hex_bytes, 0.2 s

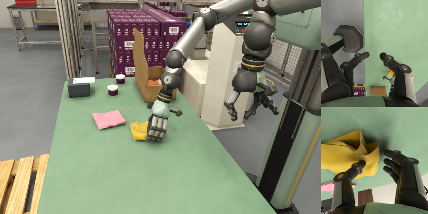R -15 562 797, -30 91 -27, 29 -18 -94, 43, tips 0 -31 145, 23 30 147, 0 30 147, -23 29 147. L 257 347 604, 1 100 -1, -96 1 -26, 24, tips 0 22 145, 23 -103 129, 0 -20 147, -23 -102 129. Base. Camera 587, 2 48 88, 100 -4 0

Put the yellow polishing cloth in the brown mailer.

8147FF81A800800800A50800800800800800800800800800800800800800800800800800800CF2800800800800800800800800800800800800800800800
